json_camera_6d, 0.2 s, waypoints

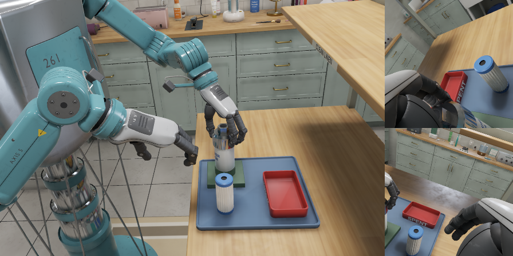R -48 52 592, 15 57 81, 98 0 -18, 64, tips 15 7 125, 21 86 126, 4 87 125. L 79 25 805, 8 85 52, -73 -30 62, 51, tips 16 -14 124, 22 -79 125, 4 -80 125. Base. Camera 1378, -9 -85 -51
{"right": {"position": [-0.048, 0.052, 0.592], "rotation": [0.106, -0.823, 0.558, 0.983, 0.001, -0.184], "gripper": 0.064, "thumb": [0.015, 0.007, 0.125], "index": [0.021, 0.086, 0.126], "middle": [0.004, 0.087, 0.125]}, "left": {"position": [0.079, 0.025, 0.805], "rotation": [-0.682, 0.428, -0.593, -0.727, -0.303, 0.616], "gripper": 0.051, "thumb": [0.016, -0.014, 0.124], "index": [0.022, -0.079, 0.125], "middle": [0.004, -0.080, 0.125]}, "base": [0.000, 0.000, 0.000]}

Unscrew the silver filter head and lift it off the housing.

{"right": {"position": [-0.048, 0.052, 0.592], "rotation": [0.106, -0.823, 0.559, 0.983, 0.001, -0.185], "gripper": 0.065, "thumb": [0.015, 0.007, 0.125], "index": [0.021, 0.086, 0.125], "middle": [0.004, 0.086, 0.125]}, "left": {"position": [0.081, 0.024, 0.806], "rotation": [-0.235, 0.523, -0.819, -0.968, -0.048, 0.247], "gripper": 0.036, "thumb": [0.017, -0.027, 0.123], "index": [0.021, -0.069, 0.124], "middle": [0.004, -0.073, 0.124]}, "base": [0.000, 0.000, 0.000]}
